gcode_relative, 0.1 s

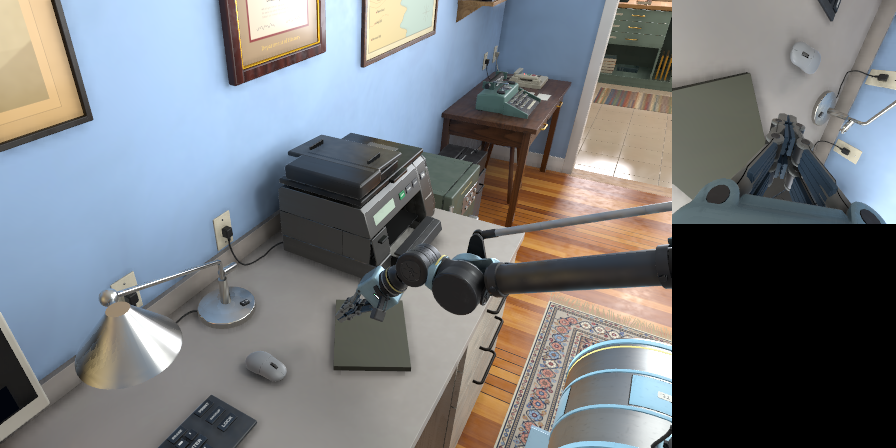R 221 -728 146, 9 -66 -75, 10 -74 66, 0. Camera 1002 -268 961, -72 -45 -53, -52 85 -1

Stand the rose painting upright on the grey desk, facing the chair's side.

G91 G1 X-19.0 Y1.7 Z-13.5 A0.6 B0.1 C0.0 S0.0
